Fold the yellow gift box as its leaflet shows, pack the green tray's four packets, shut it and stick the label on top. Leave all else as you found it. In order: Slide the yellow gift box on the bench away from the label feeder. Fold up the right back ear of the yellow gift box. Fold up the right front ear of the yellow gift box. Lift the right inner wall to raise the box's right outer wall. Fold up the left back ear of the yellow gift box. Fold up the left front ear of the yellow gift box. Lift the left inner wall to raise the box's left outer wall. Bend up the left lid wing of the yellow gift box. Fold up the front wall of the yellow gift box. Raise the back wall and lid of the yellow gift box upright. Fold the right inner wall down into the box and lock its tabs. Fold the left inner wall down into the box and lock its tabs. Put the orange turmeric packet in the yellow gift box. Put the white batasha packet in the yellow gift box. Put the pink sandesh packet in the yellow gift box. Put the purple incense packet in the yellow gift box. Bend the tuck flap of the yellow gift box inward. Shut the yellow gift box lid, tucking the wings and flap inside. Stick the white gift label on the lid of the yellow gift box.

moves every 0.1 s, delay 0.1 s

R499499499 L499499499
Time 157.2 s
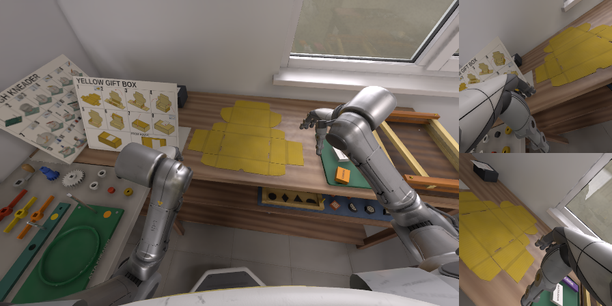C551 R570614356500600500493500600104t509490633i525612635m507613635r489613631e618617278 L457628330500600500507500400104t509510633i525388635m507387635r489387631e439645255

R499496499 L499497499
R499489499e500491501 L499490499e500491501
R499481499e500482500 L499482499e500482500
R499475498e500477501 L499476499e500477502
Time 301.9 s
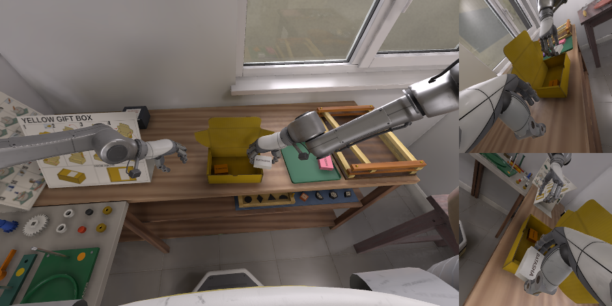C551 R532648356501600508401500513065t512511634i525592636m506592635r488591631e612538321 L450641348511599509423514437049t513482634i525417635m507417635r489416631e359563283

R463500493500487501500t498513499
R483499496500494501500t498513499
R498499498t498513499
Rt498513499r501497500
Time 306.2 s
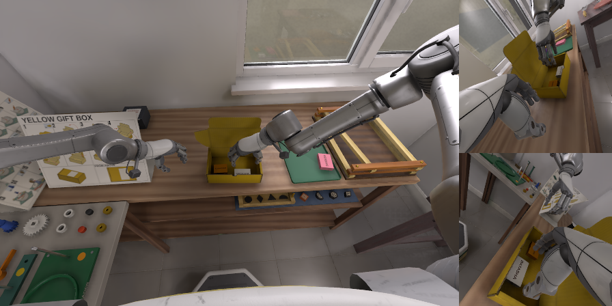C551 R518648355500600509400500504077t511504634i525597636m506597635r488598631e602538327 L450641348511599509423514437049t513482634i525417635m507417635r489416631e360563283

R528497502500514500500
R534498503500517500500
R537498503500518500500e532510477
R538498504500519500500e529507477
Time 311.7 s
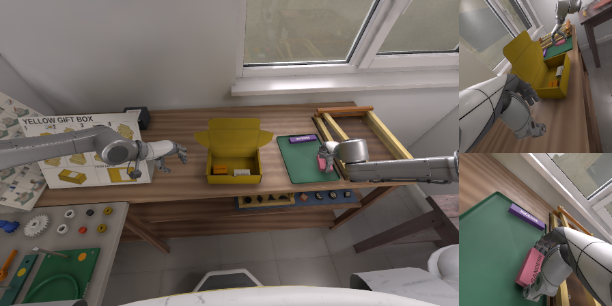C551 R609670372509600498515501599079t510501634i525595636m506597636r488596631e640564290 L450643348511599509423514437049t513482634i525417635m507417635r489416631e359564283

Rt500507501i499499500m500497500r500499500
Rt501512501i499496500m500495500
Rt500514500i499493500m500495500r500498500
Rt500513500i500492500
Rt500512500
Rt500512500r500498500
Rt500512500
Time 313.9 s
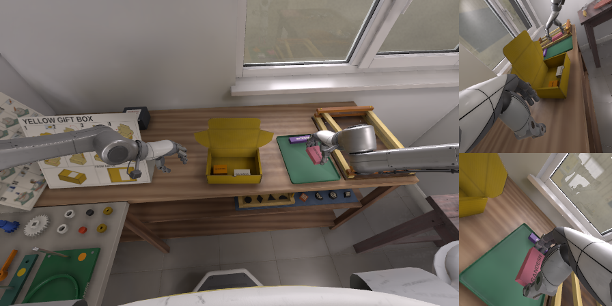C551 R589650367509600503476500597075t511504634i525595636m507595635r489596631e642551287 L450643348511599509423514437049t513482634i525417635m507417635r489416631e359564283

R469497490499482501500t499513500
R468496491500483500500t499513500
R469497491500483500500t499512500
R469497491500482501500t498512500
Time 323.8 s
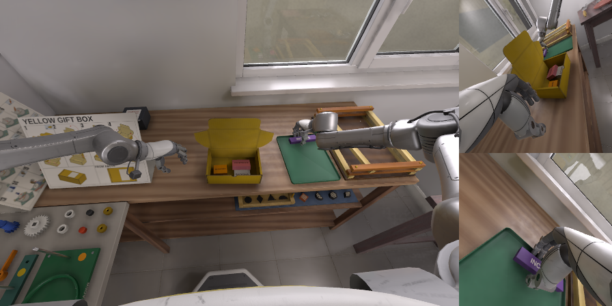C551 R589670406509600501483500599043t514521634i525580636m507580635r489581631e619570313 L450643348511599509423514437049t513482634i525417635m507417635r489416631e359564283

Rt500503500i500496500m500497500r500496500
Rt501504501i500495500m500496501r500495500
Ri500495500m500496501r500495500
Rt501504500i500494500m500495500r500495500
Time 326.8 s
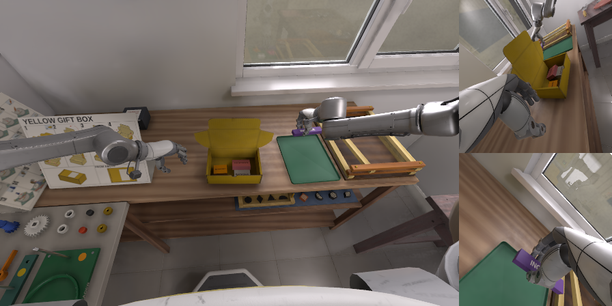C551 R586650402509600502484499599025t515529634i525570635m507570635r489570631e625554310 L450643348511599509423514437049t513482634i525417635m507417635r489416631e359564283

R471494459500502500500t501514496
R471496456500503500500t501514496
R470496456499503500500t501514497
R469497457499502500500t501514497e499503501
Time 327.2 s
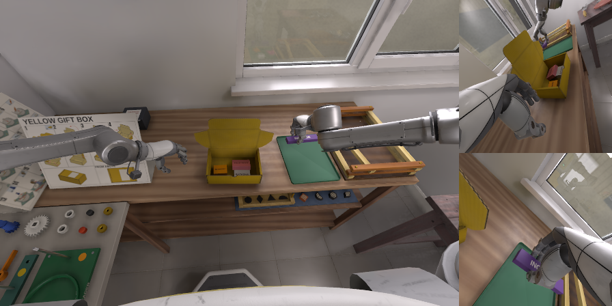C551 R574647385509600502489499599025t515529634i525570635m507570635r489570631e630554305 L450643348511599509423514437049t513482634i525417635m507417635r489416631e359564283

R467497458499502500500t501514497e496505504
R464497461499502500500t501514497e492509508
R460498465499502500500t501514496e485511515
R456499473499502500500t501514496e478514521
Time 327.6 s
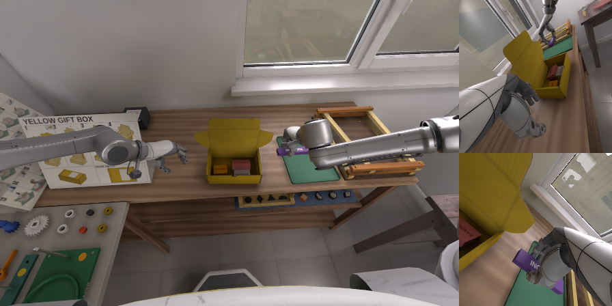C551 R559646367509600501492499600025t515529634i525570635m507570635r489570631e629556306 L450643348511599509423514437049t513482634i525417635m507417635r489416631e359564283

R452499481500502500500t501514496e470517526
R449501488500502500500t501514497e464517529
R448501494499502500500t501514497e458516530
R448501499499502500500t501514497e455515528
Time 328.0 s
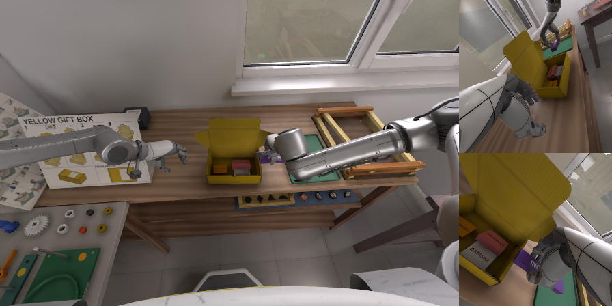C551 R539646359509600501495499600025t515529634i525570635m507570635r489570631e618563316 L450643348511599509423514437049t513482634i525417635m507417635r489416631e359564283

R448501501t501514497e453515525
R449501501500501500500t500514496e451514522
R449501501501502500500t500514496e451513519
R449501501t500514496e449511516
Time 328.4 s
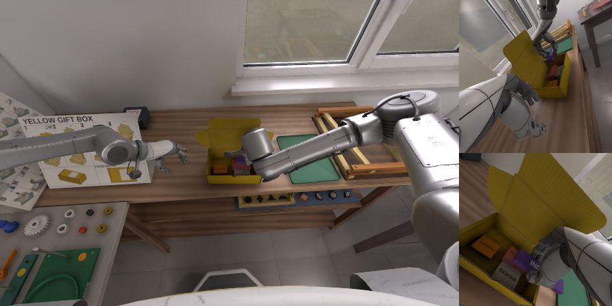C551 R516646359509600499498501600025t515529634i525570635m507570635r489570631e598569327 L450643348511599509423514437049t513482634i525417635m507417635r489416631e359564283

R449501501500501500500t500514497e449510513
R461500500500501500500t500514497e461508508
R482499499t500514497e482504503
Rt500515496e497502500
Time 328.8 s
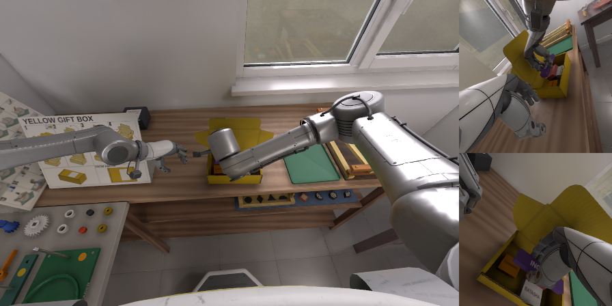C551 R496647360510600499500501600025t515529634i525570635m507570635r489570631e578573333 L450643348511599509423514437049t513482634i525417635m507417635r489416631e360564283

Rt500514496
Rt500514496
Rt500514496
R500503499t500514497
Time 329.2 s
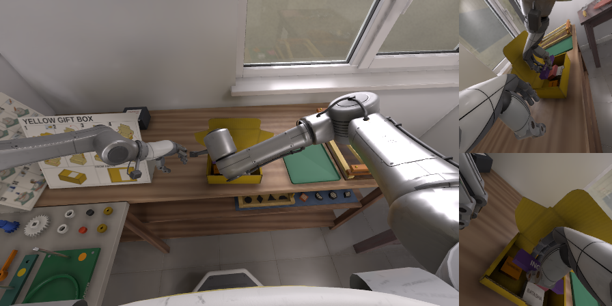C551 R494647360509600500500500600025t515529634i525570635m507570635r489570631e576574333 L450643348511599509423514437049t513482634i525417635m507417635r489416631e359564283

R502516497498499500500t500514497
R504530495495499501500t500514497e500513496
R504531495494499501500t500514496
R502525497495499500500t500514496
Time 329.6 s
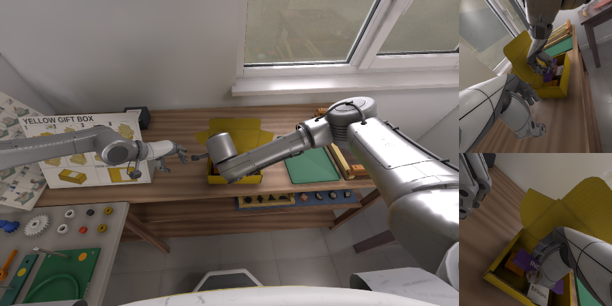C551 R495656359509599495499505600025t515529634i525570635m507570635r489570631e577578332 L450643348511599509423514437049t513482634i525417635m507417635r489416631e360564283

R501518498t500514496
R501511499t500514497
R501505503502500500500t500514497
R501502507503500500500t500514497
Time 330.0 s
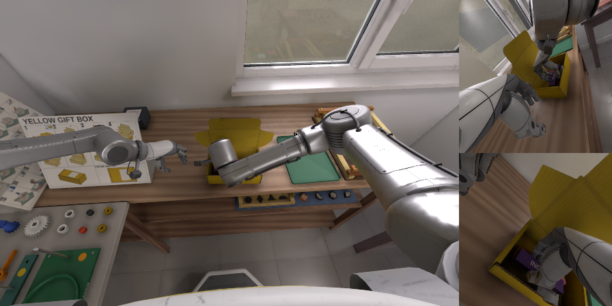C551 R495663358509599492498509600025t515529634i525570635m507570635r489570631e576582330 L450643348511599509423514437049t513482634i525417635m507417635r489416631e360564283

R501500508504500501500t500514497
R501500508504500501500t500514496
R501501506503500500500t500514496
R501503503503500500500t500514496i500493498
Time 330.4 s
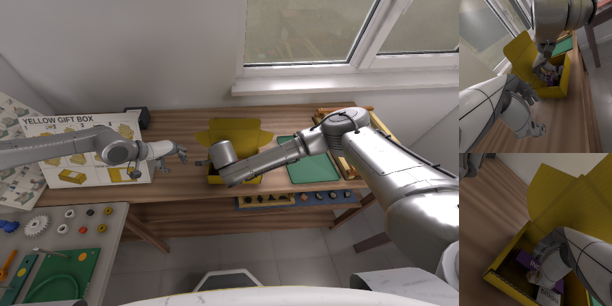C551 R495664362509600497498504600025t515529634i525570635m507570635r489570631e576583330 L450643348511599509423514437049t513482634i525417635m507417635r489416631e360564283

R501505501t500514497
R501506500502500500500t500511498i500494499m500497499r500498499
Rt500504500i499498500m500499500r500499500e497501500
Rt500500499i499501500m500501500r500501500
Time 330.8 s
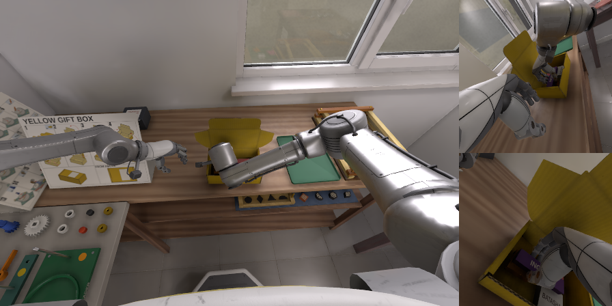C551 R495666364509600500498500600025t515528634i525569635m507570635r489570631e575585330 L450643348511599509423514437049t513482634i525417635m507417635r489416631e360564283

Rt500500499
Rt500500499i500501500m500501500r500501500
Rt500499500i500501500m500501500r500502500
Rt500498500i500504500m500504500r500504500
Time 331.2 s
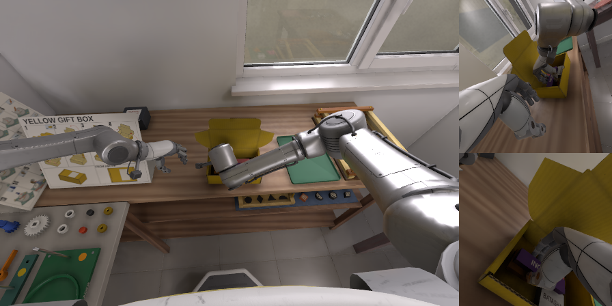C551 R495667364509600500498500600028t515526634i524571636m507571635r489571631e575584330 L450643348511599509423514437049t513482634i525417635m507417635r489416631e360564283

Rt499496500i500504500m500506500r500504500
Rt500497500i500504500r500504500
Rt500500501m500502500
hold
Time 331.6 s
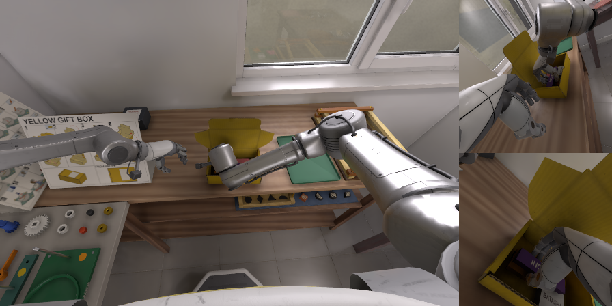C551 R495667363509600500498500600037t514523634i525575636m507577635r489576631e575584330 L450643348511599509423514437049t513482634i525417635m507417635r489416631e360564283

hold
R501498499t500501500
hold
R501494499
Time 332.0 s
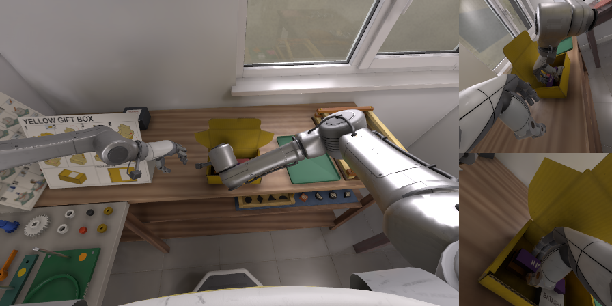C551 R495667363509600500498500600036t514524635i525576636m507577635r489577631e575584330 L450643348511599509423514437049t513482634i525417635m507417635r489416631e360564283

R500479497
R500464494e505479507
R502464494e505478507
R503472495500500500500i500501500e505484504
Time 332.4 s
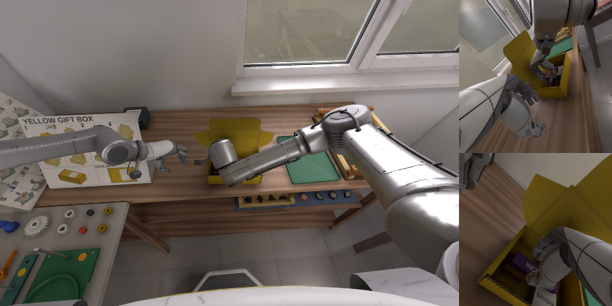C551 R495658362509600500498500600036t514525635i525576636m507577635r489577631e576580331 L450643348511599509423514437049t513482634i525417635m507417635r489416631e360564283

R506480496501499501500e509490501
R511486498503498502500t500499500m500501500r500501500e515493499
R515491498505498503500e519498496
R519494498506497504500e524500493
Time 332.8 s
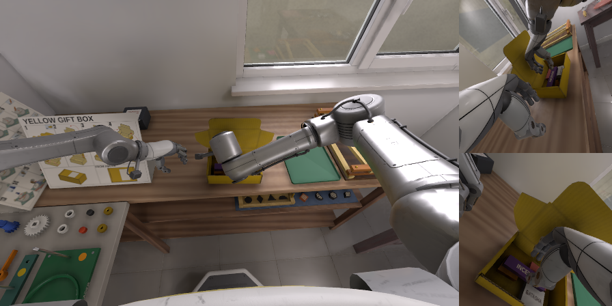C551 R497649361507600503497497600036t514525635i525577636m507577635r489577631e581574332 L450643348511599509423514437049t513482634i525417635m507417635r489416631e360564283

R526494498508495505500t500498500i500502500m500501500r500502500e534499489
R532493498511494507500t500499500i500501500r500501500e544500483
R538493498513494508500t500497500i500503500m500503500r500503500e550501477
R541493498514493509500t500499500i500501500m500501500r500501500e553500472
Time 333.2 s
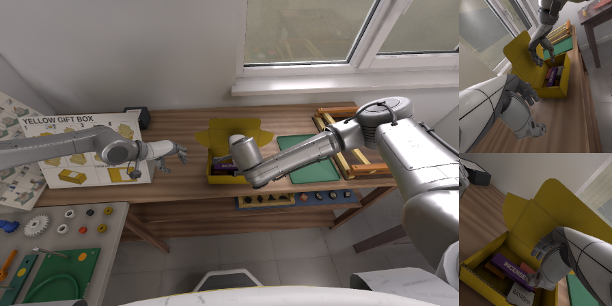C551 R507646361499599516491484598039t514523634i525579636m507579635r489579631e596574327 L450643348511599509423514437049t513482634i525417635m507417635r489416631e360564283

R542494498514492509500t499496500i500503500m500503500r500503500e553500467
R540496498514492509500t500499500i500501500m499500500r500501500e549501464
R536505498512494508500t500497500i500503500m500503500r500503500e541505465
R529513498510495506500e527509472
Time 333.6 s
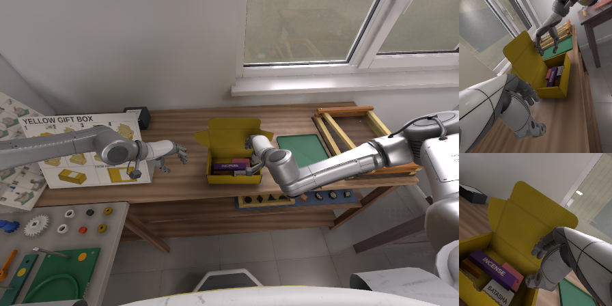C551 R525643362482591537483460590045t514520634i525581636m506581636r489582631e622575310 L450643348511599509423514437049t513482634i525417635m507417635r489416631e359564283

R517511499506497504500m500502500e515507483
hold
hold
hold
